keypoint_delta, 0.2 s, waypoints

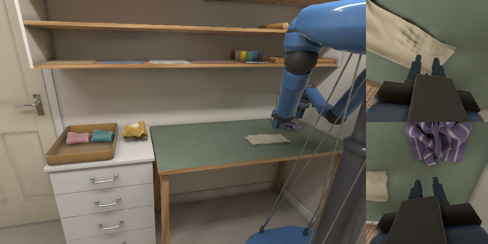R 861 500 1437, -3 99 12, 87 -3 49, 28. L 656 540 1329, -5 100 -2, 89 5 46, 28. Base. Camera 620, 1 36 93, 100 -2 0

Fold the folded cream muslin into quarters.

R523499505493499510510501493 L545521498504500493488498509 B500500500
